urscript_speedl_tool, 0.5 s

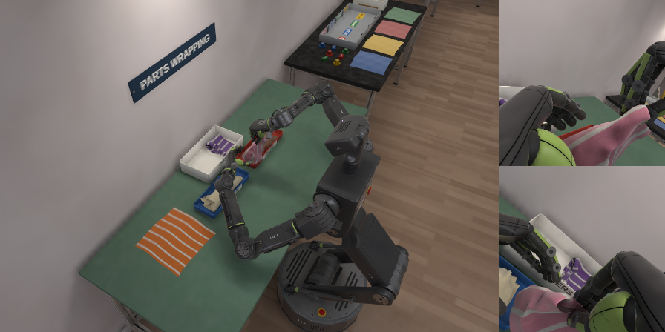R 14 1146 1243, -11 99 11, -88 -15 45, 0, tips 15 37 125, 21 52 126, 4 52 127, -13 47 122, -28 49 109. L -31 1200 1203, 75 30 60, 54 26 -80, 68, tips 15 -5 124, 21 -88 126, 4 -89 126, -12 -89 122, -28 -91 108. Base. Camera 1407, -1 73 69, 100 1 0

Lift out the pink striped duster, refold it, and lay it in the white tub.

speedl(in_tool([0.000, 0.000, 0.000, 0.00, 0.00, 0.00]), a=5) # right
rq_move(255) # right
set_thumb([0.000, 0.000, 0.000]) # right
set_index([0.000, 0.000, 0.000]) # right
set_middle([0.000, 0.000, 0.000]) # right
set_ring([0.000, 0.000, 0.000]) # right
set_little([0.000, 0.000, 0.000]) # right
speedl(in_tool([-0.002, 0.002, 0.013, -0.02, 0.01, 0.00]), a=5) # left
rq_move(92) # left
set_thumb([0.000, -0.009, 0.000]) # left
set_index([0.000, 0.007, 0.000]) # left
set_middle([0.000, 0.009, 0.000]) # left
set_ring([0.000, 0.009, 0.000]) # left
set_little([0.000, 0.010, 0.002]) # left
set_base([0.000, 0.000, 0.000])
